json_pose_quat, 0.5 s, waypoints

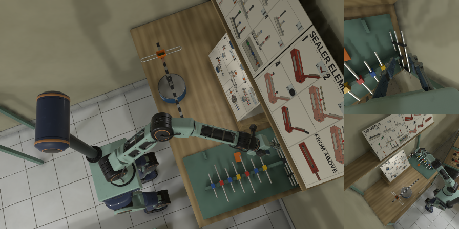R 769 -158 178, 55 -18 -81, 83 4 55, 44. Base. Camera 370 -372 1782, 0 33 -94, 94 -32 -11
{"arm": {"position": [0.769, -0.158, 0.178], "rotation": [0.270, 0.679, 0.668, 0.141], "gripper": 0.044}, "base": [0.000, 0.000, 0.000]}

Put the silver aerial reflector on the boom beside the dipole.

{"arm": {"position": [0.805, -0.209, 0.159], "rotation": [0.275, 0.693, 0.649, 0.151]}}
